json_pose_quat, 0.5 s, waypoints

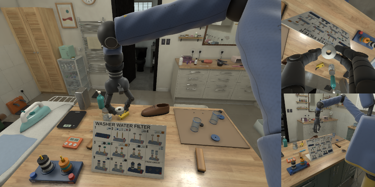R 679 -56 379, 0 -1 -100, -8 100 -1, 38, tips 0 -31 176, 15 29 178, -15 30 178. Base. Camera 145 -28 781, 83 -22 -51, -25 -97 0
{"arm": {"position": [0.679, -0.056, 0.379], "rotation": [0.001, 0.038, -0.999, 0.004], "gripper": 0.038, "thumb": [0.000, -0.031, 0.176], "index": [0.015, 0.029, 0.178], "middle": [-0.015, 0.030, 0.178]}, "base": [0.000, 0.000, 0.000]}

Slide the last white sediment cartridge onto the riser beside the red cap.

{"arm": {"position": [0.668, 0.117, 0.314], "rotation": [0.000, 0.041, -0.999, -0.001], "gripper": 0.023, "thumb": [0.000, -0.021, 0.173], "index": [0.015, 0.022, 0.176], "middle": [-0.015, 0.022, 0.177]}}
